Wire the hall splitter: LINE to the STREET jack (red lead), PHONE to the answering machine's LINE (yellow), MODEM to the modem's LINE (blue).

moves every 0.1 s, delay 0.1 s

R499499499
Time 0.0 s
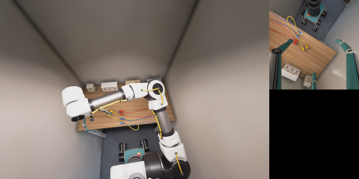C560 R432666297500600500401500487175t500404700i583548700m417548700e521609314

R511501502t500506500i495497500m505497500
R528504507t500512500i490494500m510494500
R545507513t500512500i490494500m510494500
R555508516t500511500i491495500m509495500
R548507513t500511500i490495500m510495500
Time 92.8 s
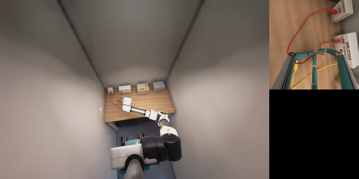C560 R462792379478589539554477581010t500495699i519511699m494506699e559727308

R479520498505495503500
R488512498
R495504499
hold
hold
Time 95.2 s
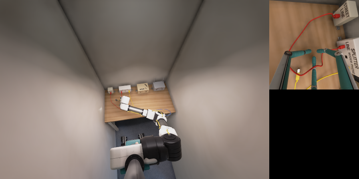C560 R457793378476592531558488581023t500482700i516509699m484509699e553727310

R534473488482494509500e541486507
R542475484488488511500
R544479481495483513500
R543484479501481513500
R539489478506480513500
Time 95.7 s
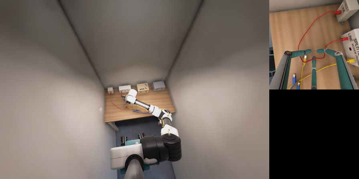C560 R469784372464593508551513585023t500482700i516509699m484509699e568723311

R535493478509481512500
R532496478511481511500
R528499479513482510500
R525501480515483510500
R522503481516484510500
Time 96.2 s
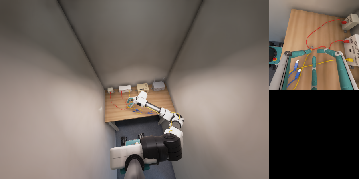C560 R481781364448585507526508596023t500482700i516509699m484509699e589720301

R519504482518485509500
R516506484519487509500
R512509486520488508500
R508512488521490508500
R503514491522492507500
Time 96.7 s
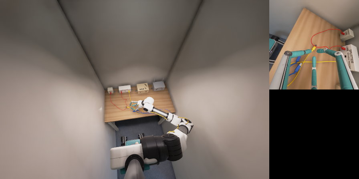C560 R488783359436575514506486599023t500482700i516509699m484509699e603717289

R500515493522494506500
R498510495517496504500
R498506497
hold
hold
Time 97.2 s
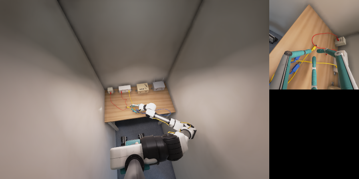C560 R488787357429565526500462593023t500482700i516509699m484509699e606719279

hold
hold
hold
R487503504500497500500
R476509510500493501500
R467516514500490501500
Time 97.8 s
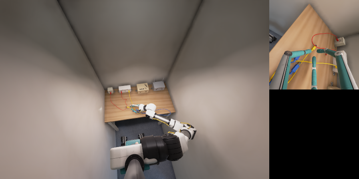C560 R487788358428565527500461592023t500482700i516509699m484509699e606719280

R467521515500490500500
R475521510500492500500
R484520505
R491515502
R493510500
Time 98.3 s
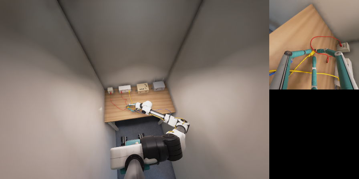C560 R477795362425564518489461592023t500482700i516509699m484509699e597721290

R495505500
hold
R498500499
hold
hold
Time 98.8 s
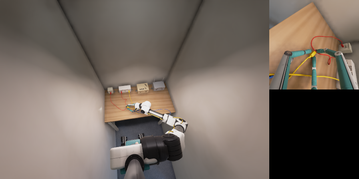C560 R475798362425564518489461592023t500482700i516509699m484509699e594723291

Rt500505500i505503500m507496498
hold
Rt500506500i505503500m507496499
Rt500506499i506503500m506497499
Rt500507499m505496499
Ri503502500
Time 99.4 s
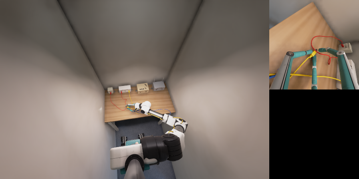C560 R475798362425564518489461592021t500487700i523513699m491507699e594723291

Rt500504499m504494498
hold
hold
R501498499t500502499i495497500m498499500
R502497498i490495500m498499501
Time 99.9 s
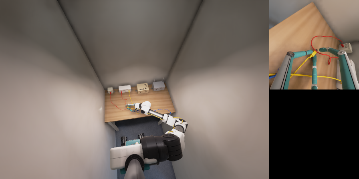C560 R475798362425564518489461592023t500488700i525514699m491507699e594723291

R506496497i490494500
R510496496t500501500i490494500m499499500
R514495495t500503499i498499499m504497498
R516494495t500509497i493496497m511493496
R515490495t500515495i488493494m518489493
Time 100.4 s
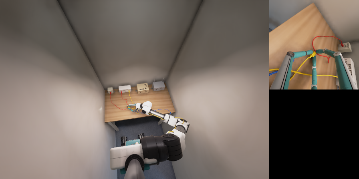C560 R478797362425564518489461592015t500488700i513507699m487508700e597721291

R513486496t500515494i486492494m519487492
R508480497t500514495e515486502
R504478498
R501481499
hold
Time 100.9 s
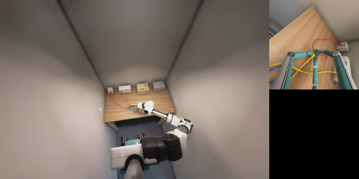C560 R483791361425564518489461592006t500492699i507502695m492511699e602717290

hold
hold
hold
hold
hold
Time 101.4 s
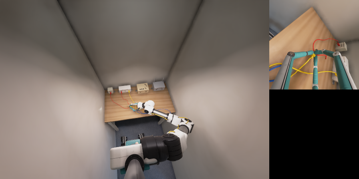C560 R483789360425564518489461592006t500492699i507502695m493511699e603716290

hold
hold
hold
hold
hold
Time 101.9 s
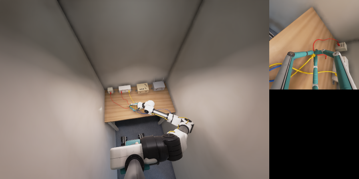C560 R483789360425564518489461592006t500492699i506502695m493511699e603716290

hold
hold
hold
hold
hold
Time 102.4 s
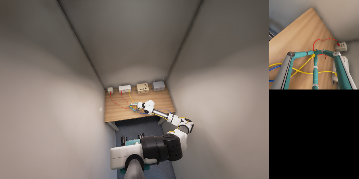C560 R483789361425564518489461592006t500492699i506502695m493511699e603716290

hold
hold
hold
hold
hold
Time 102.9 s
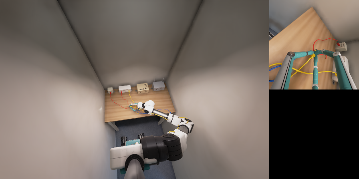C560 R483789361425564518489461592006t500492699i506502695m493511699e603716290

hold
hold
hold
hold
hold
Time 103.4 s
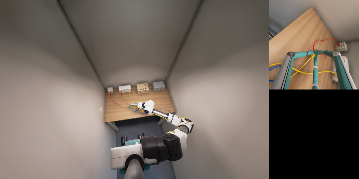C560 R483789361425564518489461592006t500492699i506502695m493511699e603716290

hold
hold
hold
hold
hold
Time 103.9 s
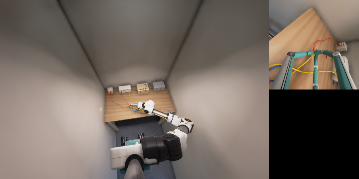C560 R483789360425564518489461592005t500491699i506502695m495511699e603716290

R496501499498500492500
R494502499496500485500
R491503500495500479500
R490504502494500476500
R490505502494500475500
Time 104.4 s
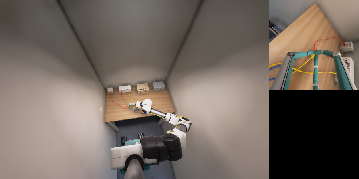C560 R482791360435575515483467593005t500491699i506502695m495511699e599718293

R491504502495500475500
R494502501496501482500
R497500501498501489500
hold
hold
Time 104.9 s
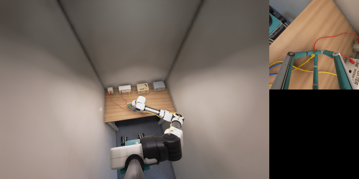C560 R481794361456589510477478595005t500491699i505502695m495511699e589720302

hold
hold
Rt500506499i508506503m505489497
hold
hold
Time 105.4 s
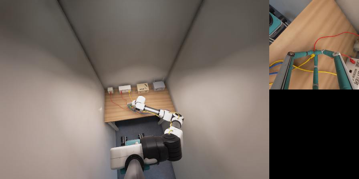C560 R481794361457590510477478595008t500491699i508504696m495511699e588720303

Rt500508498i508505502
Rt500510497i507505502
Ri507504502
Ri506504501
hold
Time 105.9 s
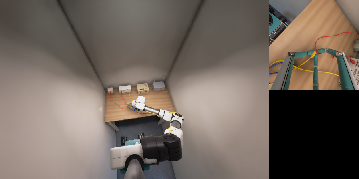C560 R481794361457590510477478595017t500491700i520512700m495511699e588720303

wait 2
R501500498
R503500498
R506500497
R509500496
R511500496
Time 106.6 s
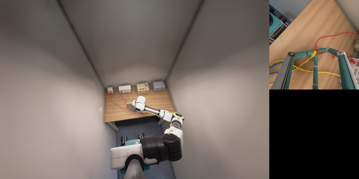C560 R482794361457590510477478595019t500491700i523514700m495511699e589719302

R512500496
R509499497
hold
hold
R500499499
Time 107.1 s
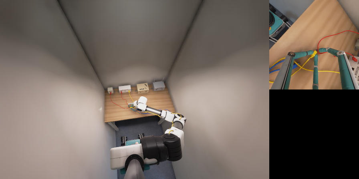C560 R486794360457590510477478595019t500491700i523514700m495511699e592718301

hold
hold
R503499498501501500500
R507498497501503501500
R510498497503508504500
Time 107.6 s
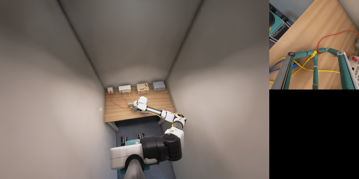C560 R486794359457590510477478595019t500491700i523514700m495511699e592718300

R510499497504513506500
R508500499505515507500
R505499502505515507500
R503499504504514506500
R502499505504513506500
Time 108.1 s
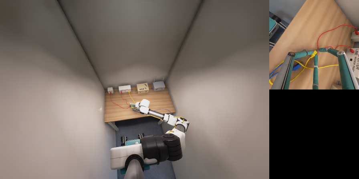C560 R490794360453586521493473596019t500491700i523514700m495511699e597720292

R501500505504513505500
R500500505504513505500
R499501504504512505500
R499501504504512505500
R499502503504512505500
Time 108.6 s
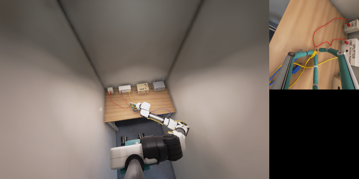C560 R490794364452581533512469594019t500491700i523514700m495511699e596725284

R499502503504513506500
R499502503504513506500
R498503503505513506500
R496504502505515506500e483519467
R496506500506517507500e478521461
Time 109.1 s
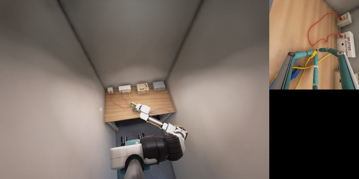C560 R490795366452576545530466589019t500491700i523514700m495511699e593731274

R497506498505515506500e479518465
R498506497503510504500e484513472
R499504498502506502500e491507484
Re496503492
hold
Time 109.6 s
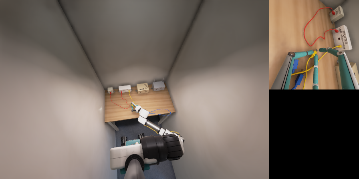C560 R490797367456570556547464581019t500491700i523514700m495511699e585737263

hold
hold
R499501499t500506498i504502500m503492498
R499502499t500502499i501501500m501497499
Rt500499500m499500500
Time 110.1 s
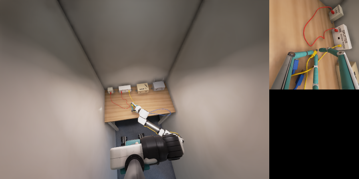C560 R490797367456569557548464580019t500491700i523514700m495511699e585738262

Rt500499500m499500500
R500500500500499500500t500498500i501500500m498500500
R500500501500498500500t500498500i502501500m497501500
R500501502500497500500t500497500m497501500
Ri501500500
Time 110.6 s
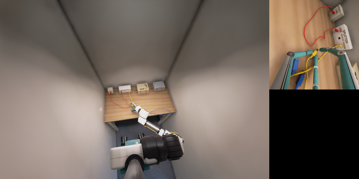C560 R490798367456569557547464580025t500488700i526515700m493513699e585738263

Rt500494500i498499500m495499501
Ri496498500m494497501
Rt500496499i495497499
Ri496497500
Rt500498500i496497500
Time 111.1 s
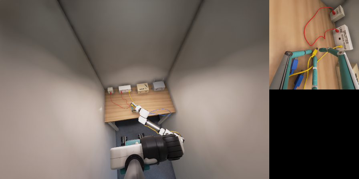C560 R490798368455569556546464581028t500483700i524514700m487511700e586737264

Ri496498500
Ri496498500
Ri496498500
R499499500500499500500t500498501
R499499501500493500500i499499500
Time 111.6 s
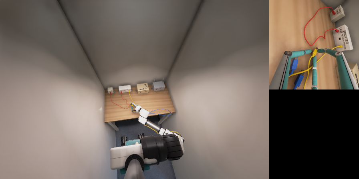C560 R490798368455569556546464581024t500482699i517510700m486511700e586737264

R499499504500487500500
R499499506501482499500
R499500506500480500500
R499500506500480500500
R499500506500481500500
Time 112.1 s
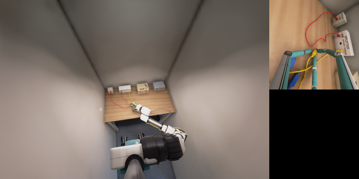C560 R489798369448569550535464586024t500481700i516509700m486510700e593731273

R500500505500486499500t500499500
hold
hold
hold
R499499498500499500500
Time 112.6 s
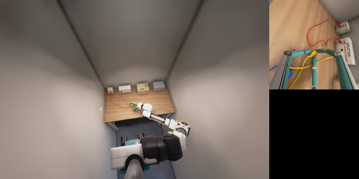C560 R488798370439569539516463592024t500481699i516509700m486510700e598723285

hold
R499499499
R499499499
Ri504503500m503496501
Rt500504501m506494498
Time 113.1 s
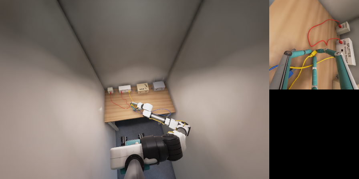C560 R488798370439569538516464592023t500482699i516509700m486510700e599723285

Ri505503500m507494498
Ri505503500m508495497
Ri505503500m508495497
Rm507494497
Rm504494498
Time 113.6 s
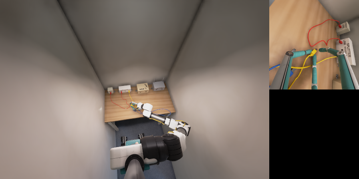C560 R488798370439569538516464592022t500484701i524514700m493506698e599723285

Rm501495499
Rt500503499m500495499
hold
hold
R499498499i495497500m497501501
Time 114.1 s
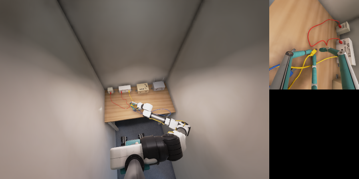C560 R488798370439569538516464592023t500484701i525515700m492505698e599723285

R499496499i490494500
R499494499i489493500
R499491499i489493499
R500488499t500505499i498499499m504497499
R500484499t500510497i494497497m510493496
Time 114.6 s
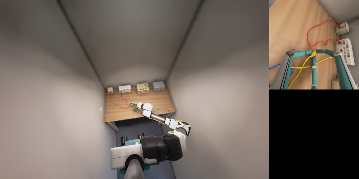C560 R488797370439569538516464592015t500486700i512507700m489507699e599722285

R499480499t500513495i490494495m516490494
R498478499m515490493
R499483499t500512496i489494496m516488493
Rm515487493
hold
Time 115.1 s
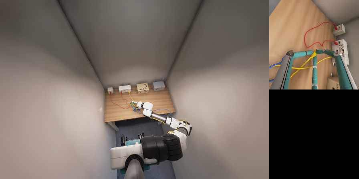C560 R488790370439569538516464592011t500489699i511506698m492508699e601720286

Rt500509497i492497497m511488495
hold
hold
Rm513489494
hold
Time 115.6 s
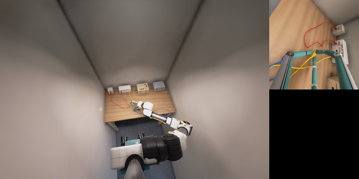C560 R488790370439569538516464592011t500489699i510507698m491507699e601720286

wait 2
Rt500510497m514488493
R498497498499504501500
R498495498497511502500t500511497i491496497m515487493
R497492497496518504500
R498491498496523504500e484525468
R499491498496525505500t500512496i491495497m516486493e479527464
